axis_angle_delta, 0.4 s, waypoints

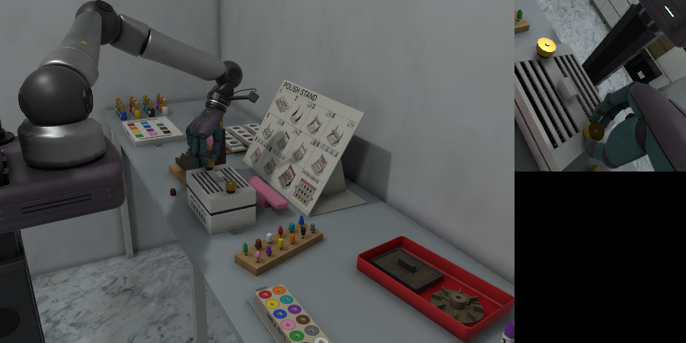R 427 205 125, 0 0 -100, -89 -45 0, 23, tips 15 26 124, 24 65 126, 6 64 126, -10 40 66, -21 40 59. Base. Camera -23 -860 599, 45 80 -40, 87 -49 1

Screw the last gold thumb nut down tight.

position: 0.1 0.0 0.0; rotation: -0.01 -0.02 -1.00 26.8; gripper: 0.5; thumb: 0.2 2.1 -0.5; index: -0.2 -1.2 -0.3; middle: -0.1 -1.0 -0.4; ring: 0.0 0.0 -0.3; little: 0.0 0.0 -0.3
base: 0.0 0.0 0.0
